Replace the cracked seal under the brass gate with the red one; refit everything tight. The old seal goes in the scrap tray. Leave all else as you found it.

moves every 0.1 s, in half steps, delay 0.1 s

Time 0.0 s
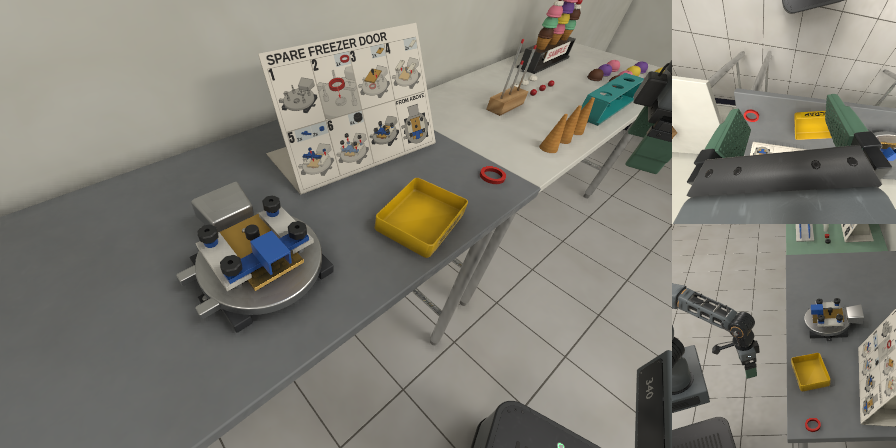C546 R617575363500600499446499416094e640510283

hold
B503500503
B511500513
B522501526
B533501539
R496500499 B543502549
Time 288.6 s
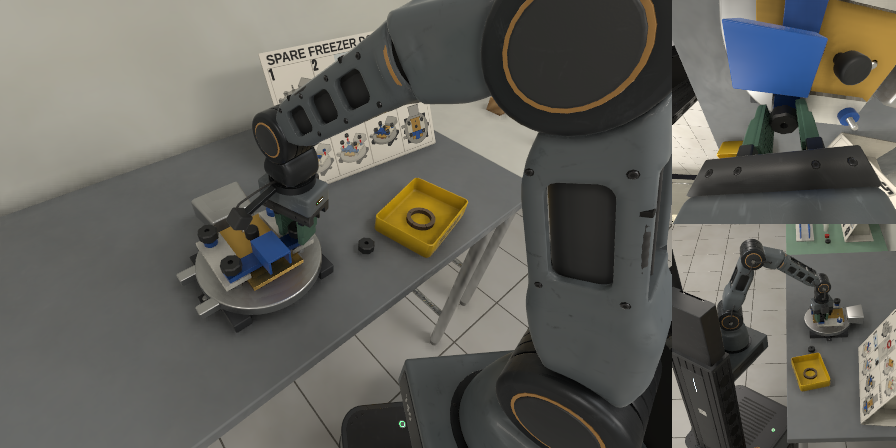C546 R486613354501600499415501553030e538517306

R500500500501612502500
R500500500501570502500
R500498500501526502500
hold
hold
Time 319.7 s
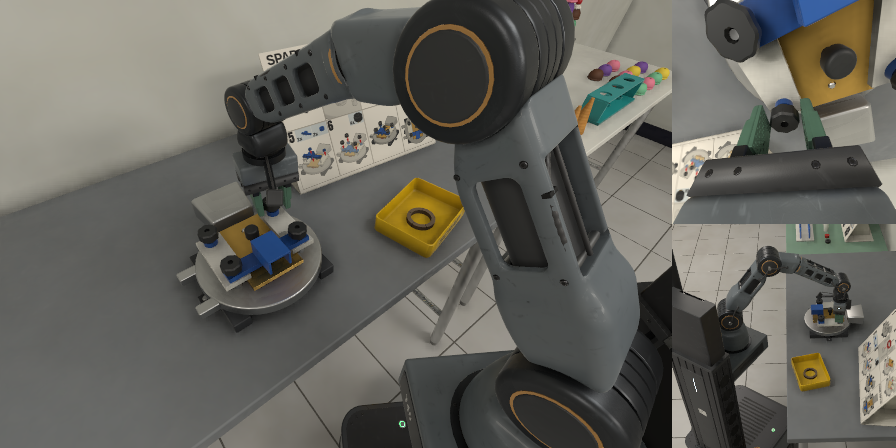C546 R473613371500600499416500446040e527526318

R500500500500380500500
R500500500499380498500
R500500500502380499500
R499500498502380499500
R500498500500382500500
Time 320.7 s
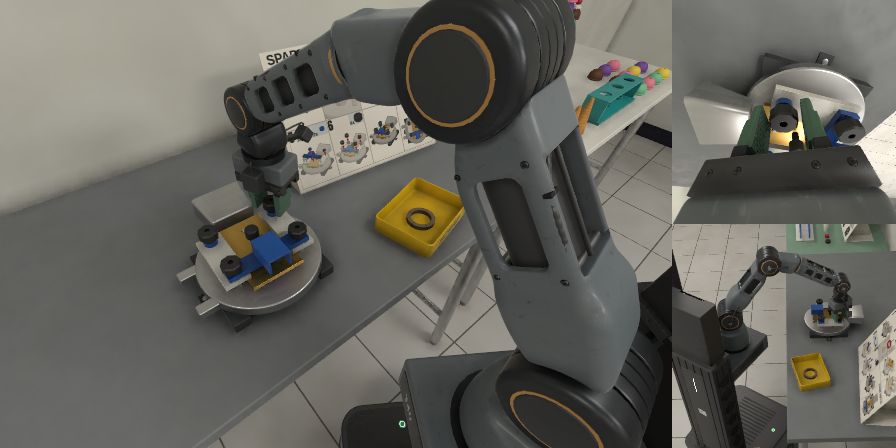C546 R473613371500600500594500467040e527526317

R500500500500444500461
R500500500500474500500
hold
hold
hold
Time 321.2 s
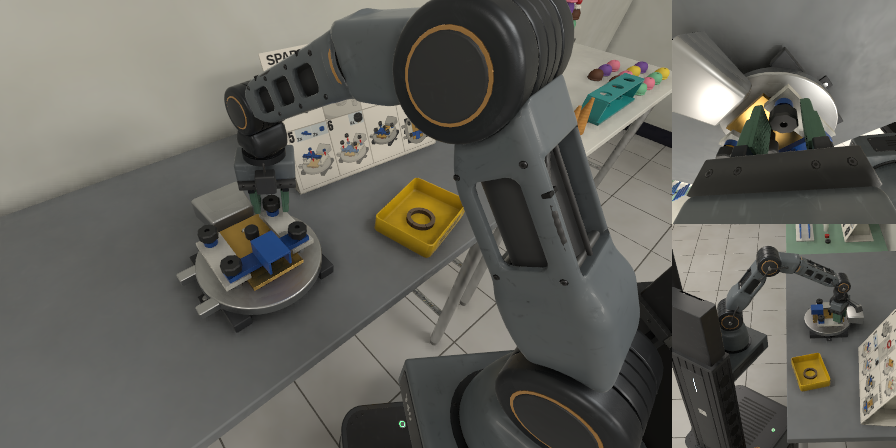C546 R473613371500600499599500511036e527526318

hold
R500500500500528500500
R500500500500576500500
R500500500500608500500
R500500500500618500500
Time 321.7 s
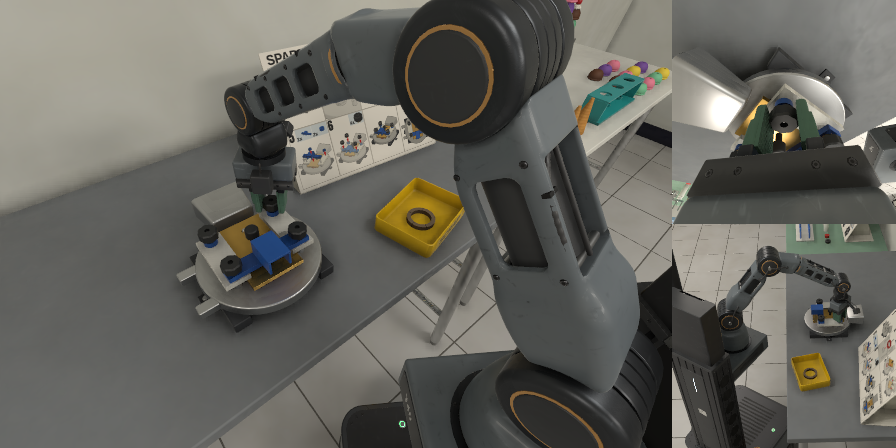C546 R473613371500600500599500485031e527526317

R500500500500620500500
R500500500498620501500
R500500500498618501500
R500500500498620501500
R500500500498620501500
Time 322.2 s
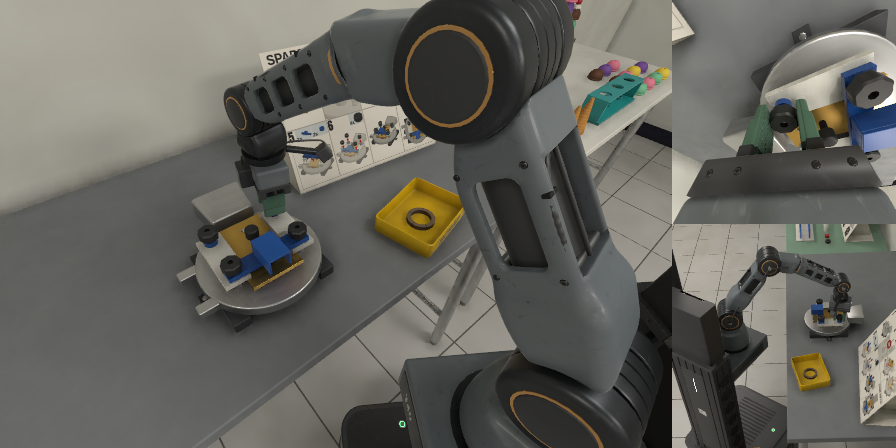C546 R473613371500600500531500405031e527526317

R500500500498620501500
R500500500499622503500
R500500500499620503500
R500500500499620503500
R500500500498622501500
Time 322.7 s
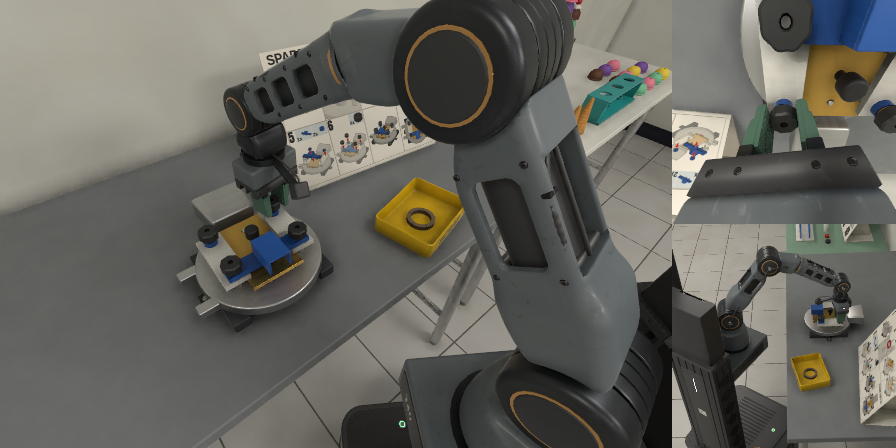C546 R473613371500600500428500431031e527526317

R500500500499620503500
R500500500499620503500
R500500500499618503500
R500500500499620503500
R500500500501620502500
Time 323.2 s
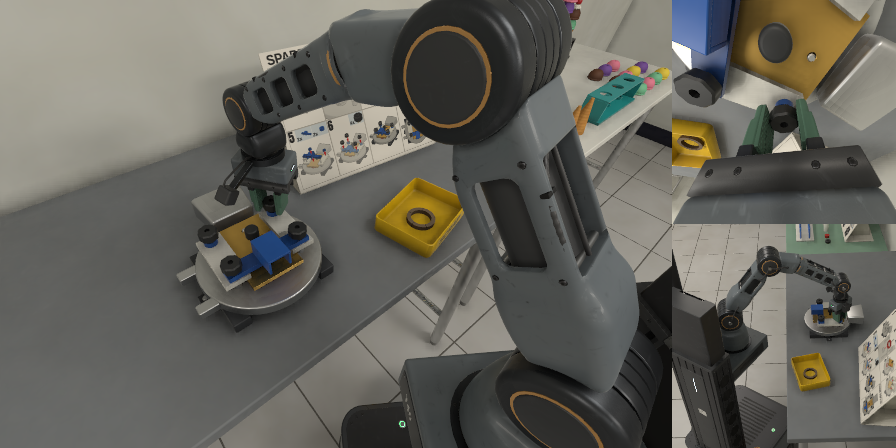C546 R473613371501600500407501535031e527526318

R500500500501620502500
R500500500501620502500
R500500500501620502500
R500500500501594502500
R500500500501544502500
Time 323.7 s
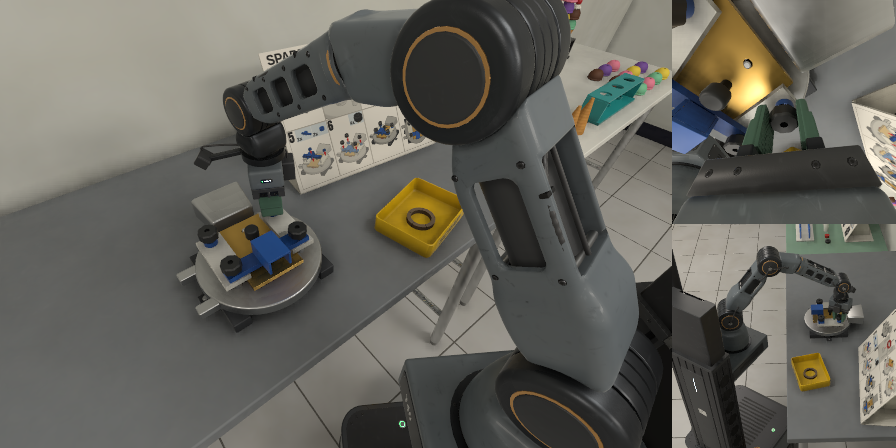C546 R473613371501600499492501600031e527526318

hold
hold
R500500500503500501515
R500500500503500501509
R500500500500500500500
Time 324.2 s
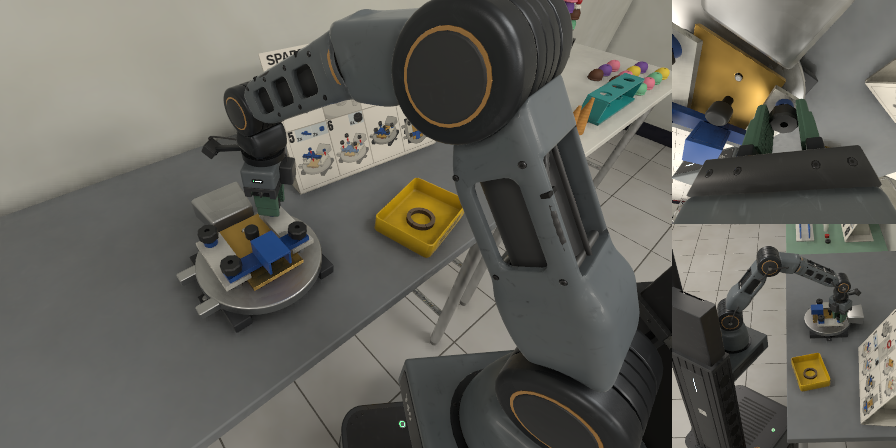C546 R472614371500600500512500599031e527526318

hold
hold
R500498500
R500498500500492500500
R500500500500450500500
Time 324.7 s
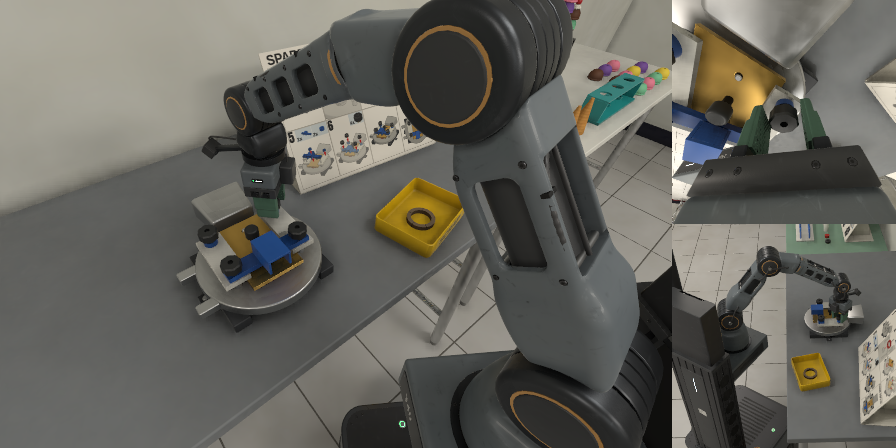C546 R473613371500600499512500599040e527526318

R500500500502406499500
R500500500502386499500
R500500500500380500500
R500500500500380500500
R500500500500380500500
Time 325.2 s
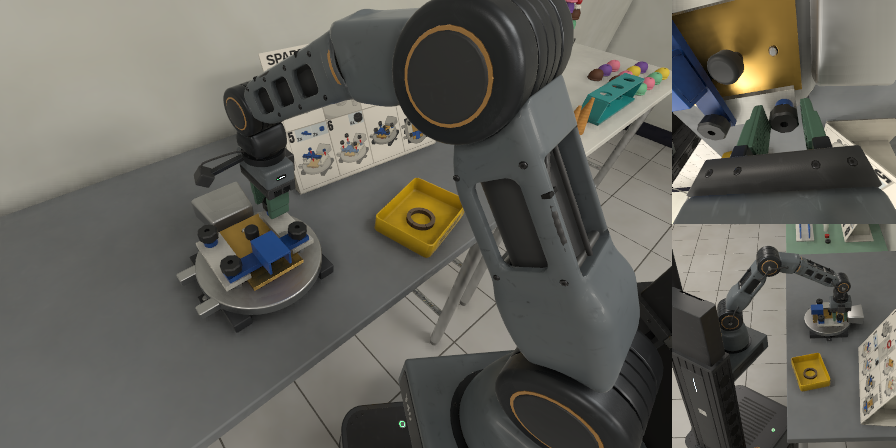C546 R473613371500600500428500570040e527526317

R500500500500382500500
R500500500500382500500
R500500500502380499500
R500500500502380499500
R500500500499380498500
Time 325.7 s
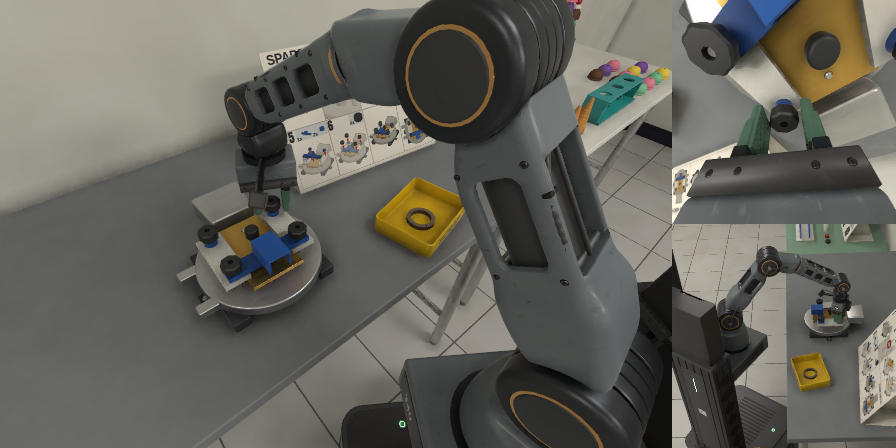C546 R473613371500600500406500467040e527526317

R500500500499380498500
R500500500502380499500
R500500500502380499500
R500500500500382500500
R500500500500382500500
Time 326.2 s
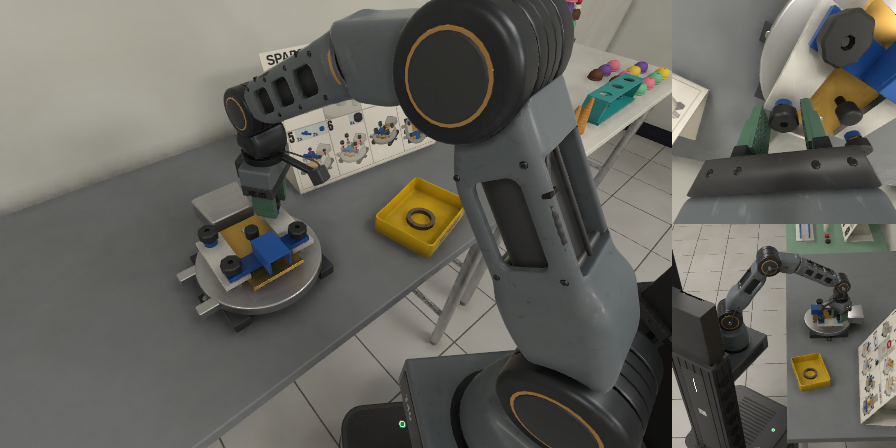C546 R473613371500600500489500401040e527526317

R500500500500380500500
R500500500502380499500
R500500500502380499500
R500498500500384500500
R500498500500404500500
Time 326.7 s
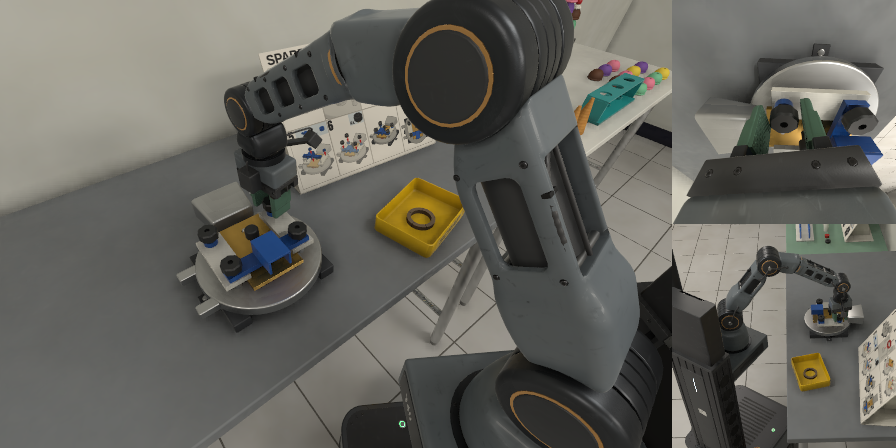C546 R473613371500600500585500447040e527526317

R500500500502428499461
R500500500502460499500
hold
hold
hold
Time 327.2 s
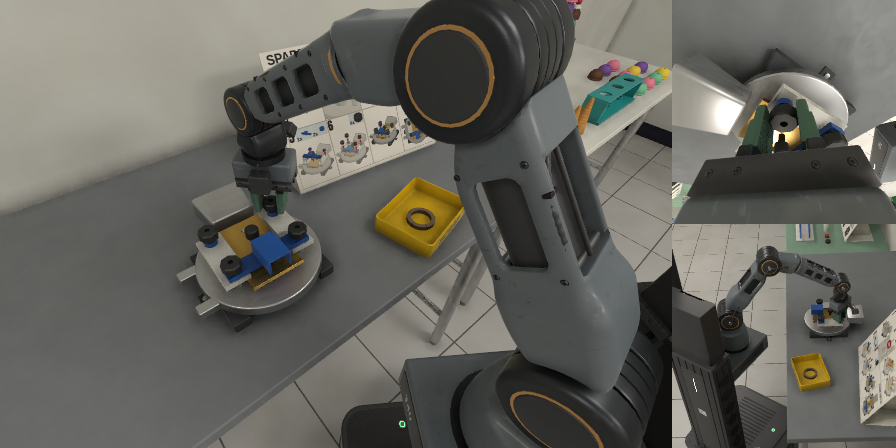C546 R473613371500600500599500488031e527526317

hold
R500500500500508500500
R500500500498550501500
R500500500498596501500
R500500500498616501500
R500500500498620501500
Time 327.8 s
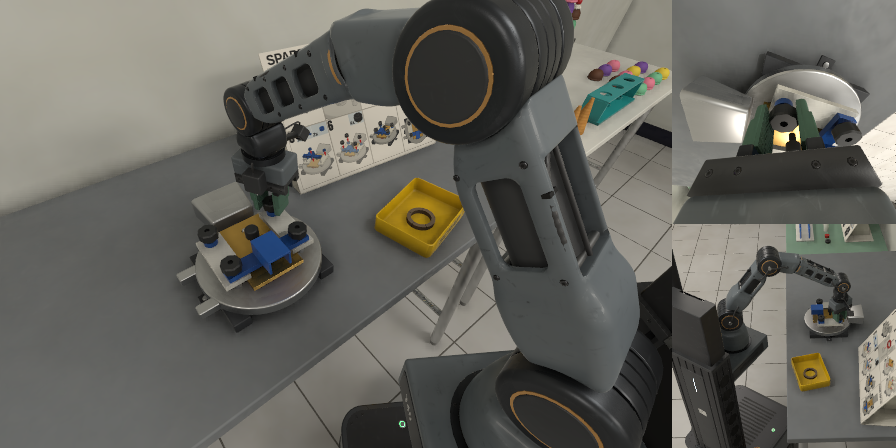C546 R473613371500600500589500454031e527526317

R500500500498620501500
R500500500501620502500
R500500500501622502500
R500500500501618502500
R500500500501620502500
